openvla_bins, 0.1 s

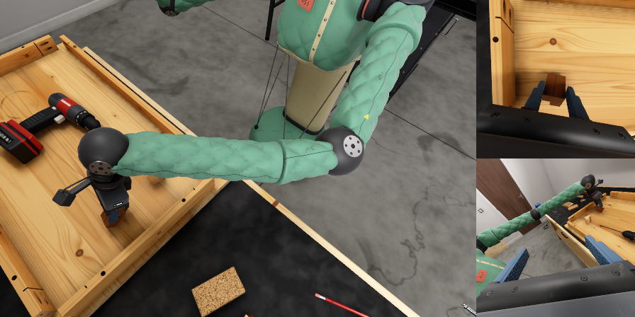R -246 -542 692, 45 89 -10, -89 44 -9, 110. L -310 122 612, -32 65 69, -59 -71 40, 41. Camera 689, 3 -52 -86

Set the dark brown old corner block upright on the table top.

128 128 128 128 128 128 255 125 131 127 136 137 124 73
